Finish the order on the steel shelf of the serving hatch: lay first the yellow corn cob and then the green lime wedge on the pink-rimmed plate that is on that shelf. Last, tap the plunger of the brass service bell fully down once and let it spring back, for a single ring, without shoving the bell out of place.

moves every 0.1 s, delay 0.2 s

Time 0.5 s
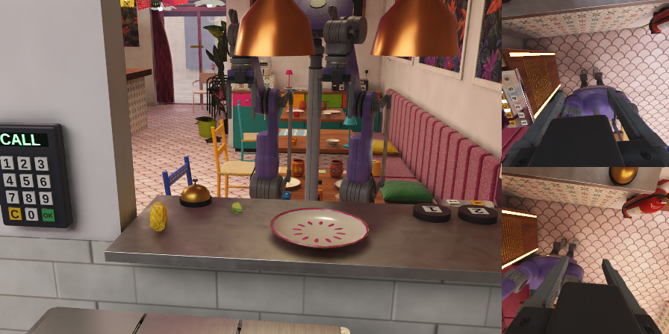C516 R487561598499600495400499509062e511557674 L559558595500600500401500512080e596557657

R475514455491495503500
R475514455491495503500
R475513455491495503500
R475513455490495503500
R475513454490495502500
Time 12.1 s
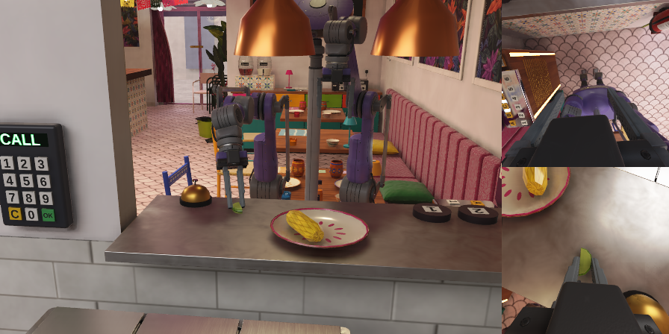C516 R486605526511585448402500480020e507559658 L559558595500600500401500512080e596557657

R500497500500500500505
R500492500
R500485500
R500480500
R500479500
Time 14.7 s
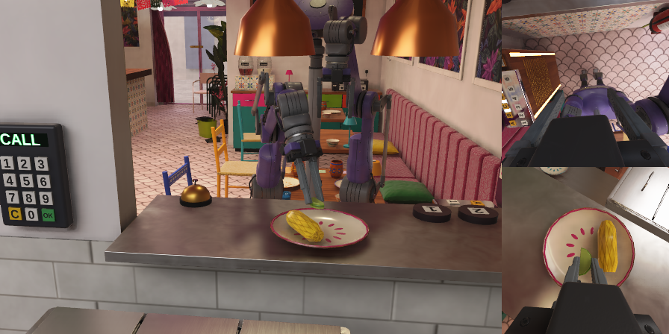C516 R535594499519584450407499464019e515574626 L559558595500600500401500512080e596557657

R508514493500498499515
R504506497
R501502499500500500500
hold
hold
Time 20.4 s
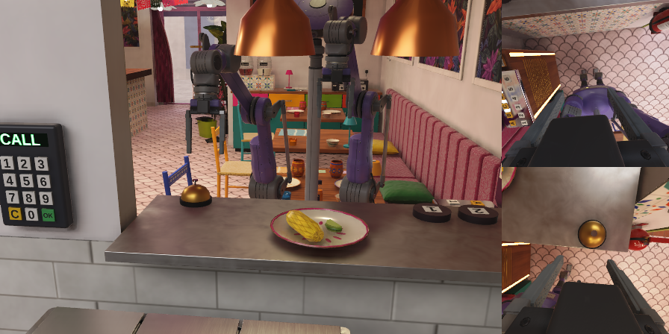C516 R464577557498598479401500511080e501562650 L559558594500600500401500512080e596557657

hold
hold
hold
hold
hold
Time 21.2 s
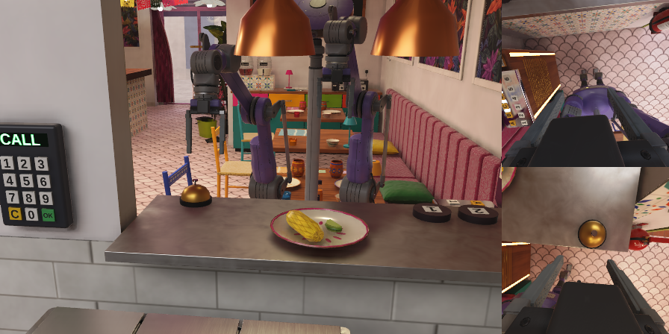C516 R464577557498598479401500511080e501562650 L559558595500600500401500512080e596557657

done
